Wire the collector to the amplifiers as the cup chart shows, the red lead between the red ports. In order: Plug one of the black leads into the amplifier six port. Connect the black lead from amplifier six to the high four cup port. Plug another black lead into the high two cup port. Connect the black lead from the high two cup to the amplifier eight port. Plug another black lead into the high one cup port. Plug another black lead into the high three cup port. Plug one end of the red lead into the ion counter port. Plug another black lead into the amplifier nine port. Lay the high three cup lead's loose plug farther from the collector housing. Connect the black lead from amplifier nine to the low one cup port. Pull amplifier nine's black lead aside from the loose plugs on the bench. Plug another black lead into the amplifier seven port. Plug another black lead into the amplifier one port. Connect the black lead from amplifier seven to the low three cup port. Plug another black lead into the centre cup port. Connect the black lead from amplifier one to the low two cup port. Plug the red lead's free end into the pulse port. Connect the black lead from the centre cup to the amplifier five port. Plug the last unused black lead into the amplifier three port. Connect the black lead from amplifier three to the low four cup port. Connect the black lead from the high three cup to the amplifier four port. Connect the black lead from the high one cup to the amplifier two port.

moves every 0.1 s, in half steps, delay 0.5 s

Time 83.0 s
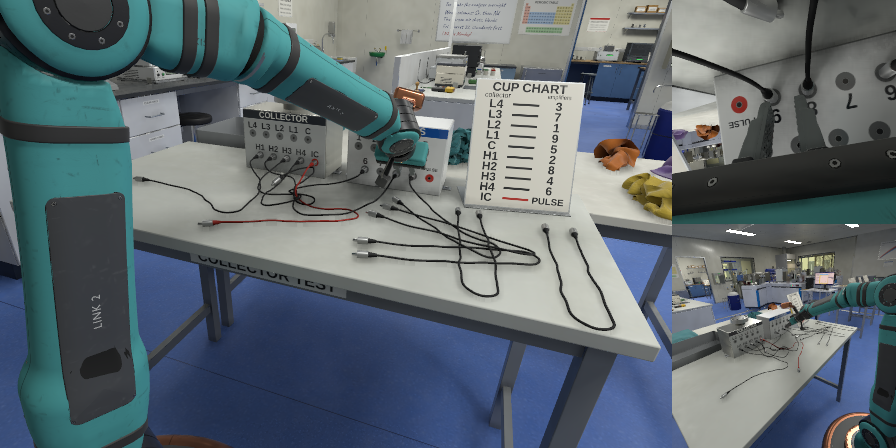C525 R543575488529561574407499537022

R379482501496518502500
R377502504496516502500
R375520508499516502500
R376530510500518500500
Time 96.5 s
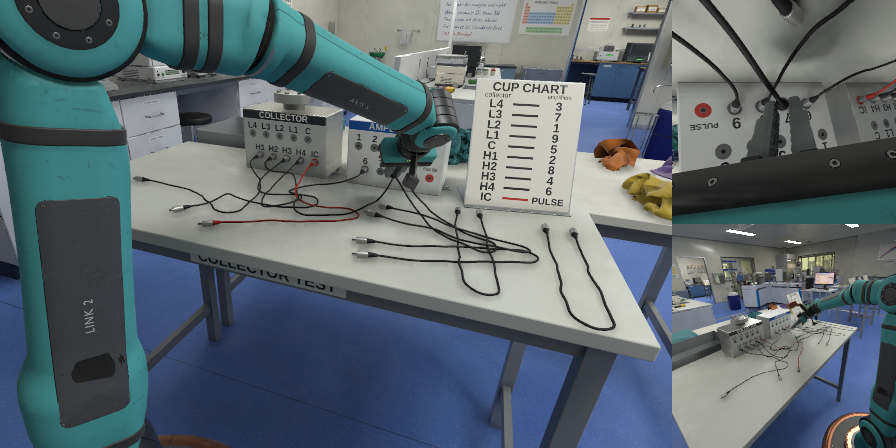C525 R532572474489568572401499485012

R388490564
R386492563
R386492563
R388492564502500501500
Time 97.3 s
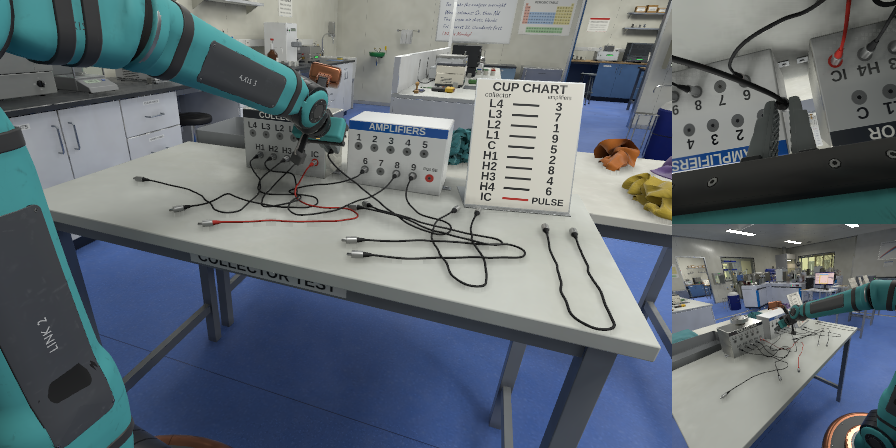C525 R497564493529559575406501535012

R464506541
R485504526
hold
hold
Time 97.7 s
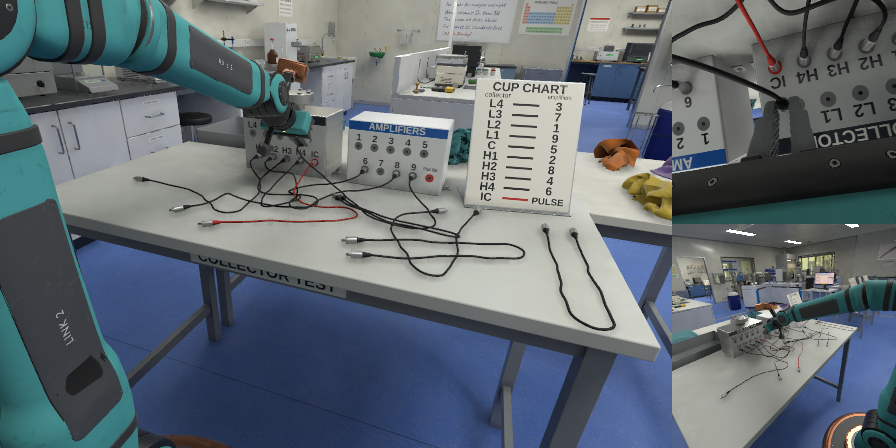C525 R478564505529559576406501535012

hold
hold
hold
R501498498
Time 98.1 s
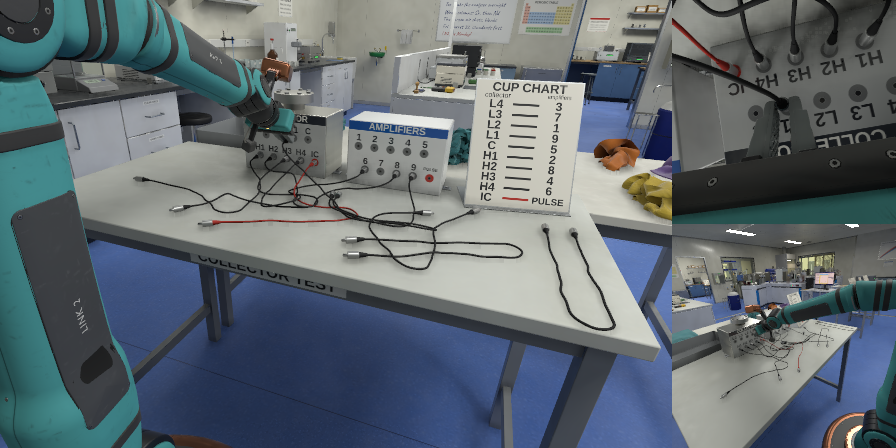C525 R470565514528559576406500535012

hold
R501498498
R501498498
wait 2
R502496504
R506496510503500499500
R508496518
R508496521
R508494521
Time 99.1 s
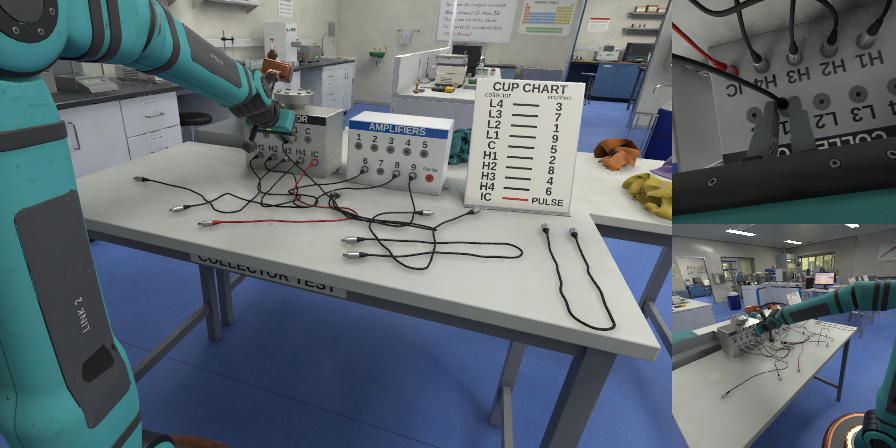C525 R470565514528559576406500535012

R508494518503500499500
R507494516
R507496516
hold
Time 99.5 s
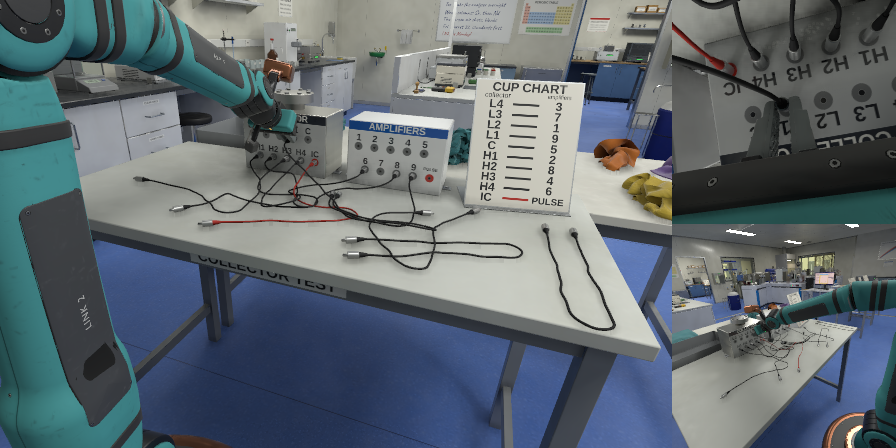C525 R471565516528558576406500535012

hold
R502498501
R500498496500500500500
hold
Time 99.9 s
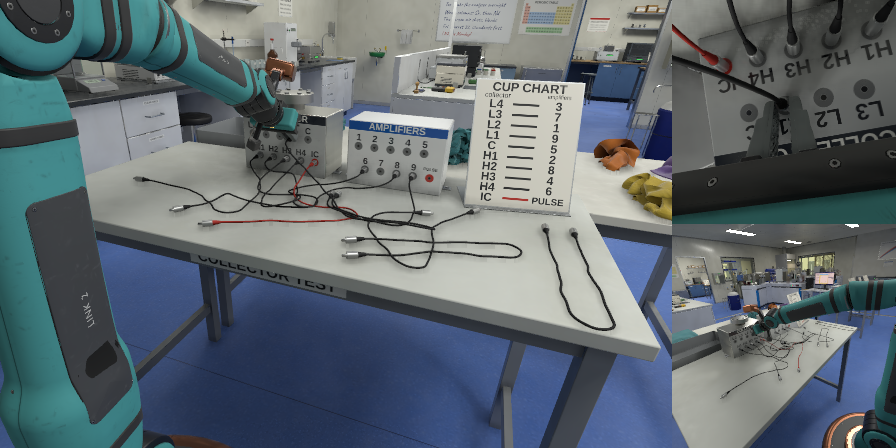C525 R471564519528558576406500535012

hold
hold
R500498496498502499510
hold
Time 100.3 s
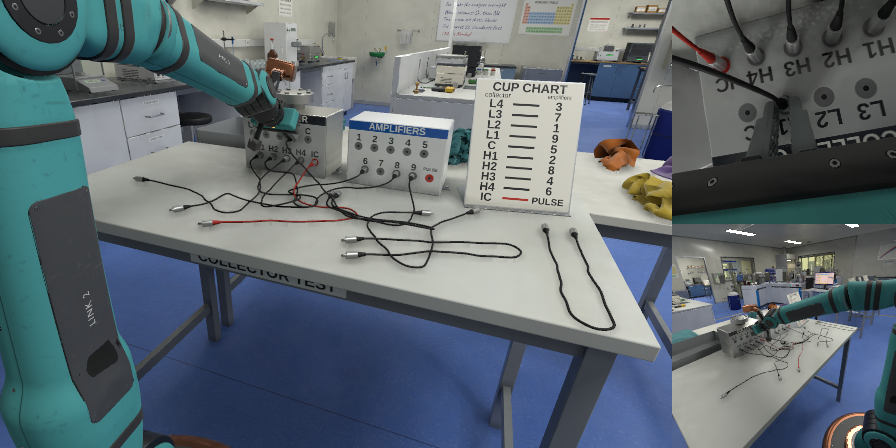C525 R472565519528558577406500535012

hold
R499498497
R500496496
R497482485500498500500
R496466467502498501500
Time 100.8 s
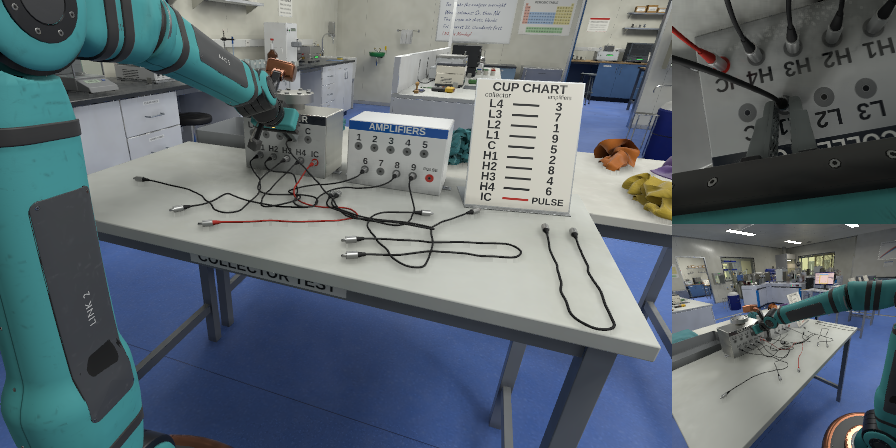C525 R472565519528558577406500535020

R499452442
R511450418499498502504
R527460400497498501500
R543476391495498501500
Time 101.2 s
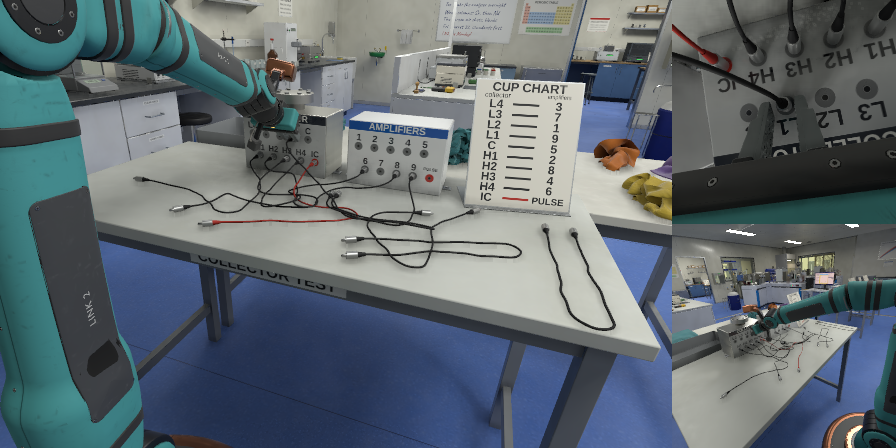C525 R472565519529558576406500535022

R553502390495498501500
R561522392495496501500
R563544398495496501500
R562554402495498501500
